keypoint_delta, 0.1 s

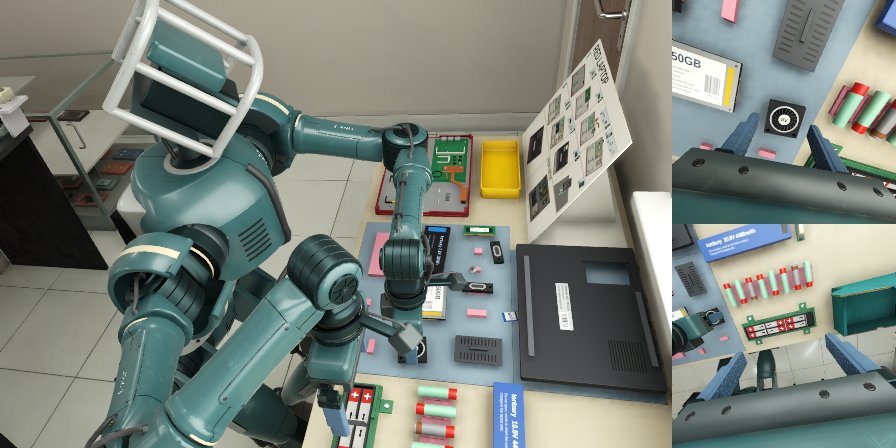R -74 612 390, -1 100 0, -21 0 -98, 110. L 14 823 602, 0 100 0, -10 0 -100, 68. Base. Camera 866, -10 66 75, 99 15 0

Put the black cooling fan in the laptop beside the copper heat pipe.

R500500500 L500505500 B500500500
